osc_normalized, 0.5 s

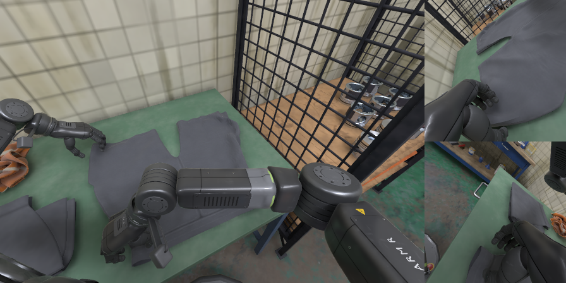R 157 247 861, 0 0 -100, -61 79 0, 47, tips 15 16 124, 22 78 125, 4 78 125, -13 79 121, -27 81 109. L 381 572 860, 0 0 -100, -74 67 0, 48, tips 15 -16 124, 21 -79 126, 4 -78 125, -13 -79 121, -28 -81 109. Base. Head 17 43. Camera 102 29 1354, 65 21 -73, 30 -96 -2

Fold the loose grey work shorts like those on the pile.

[-0.009, 0.006, -0.115, 0.013, 0.004, 0.000, 0.01, 0.000, 0.000, 0.000, 0.000, 0.000, 0.000, 0.000, 0.000, 0.000, 0.000, 0.000, 0.000, 0.000, 0.000, 0.000, 0.026, -0.023, -0.107, -0.002, -0.001, -0.014, 0.00, 0.000, 0.000, 0.000, 0.000, 0.000, 0.000, 0.000, 0.000, 0.000, 0.000, 0.000, 0.000, 0.000, 0.000, 0.000, 0.000, 0.000, 0.000, 0.000, 0.000]
